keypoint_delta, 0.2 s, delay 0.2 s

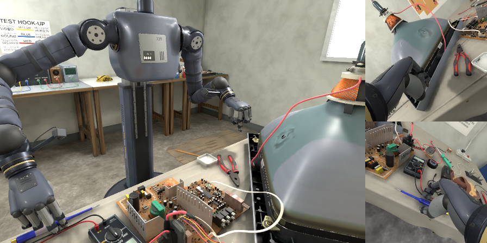R -286 392 382, 20 98 9, 63 -6 -77, 26, tips 15 26 124, 23 67 125, 6 67 124, -10 40 66, -21 39 60. L 241 306 785, 18 95 -27, -48 32 81, 0, tips 21 -44 80, 18 -47 124, 6 -44 75, -10 -40 66, -22 -39 60. Base. Camera 1108, 1 34 94, 100 -2 0

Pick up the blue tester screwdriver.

R499505500506499494492500510t500508500i500493500m500500500r500500500l500500500 L500500499498501504502498497t500500500i500500500m500501500r500500500l500500500 B500500500
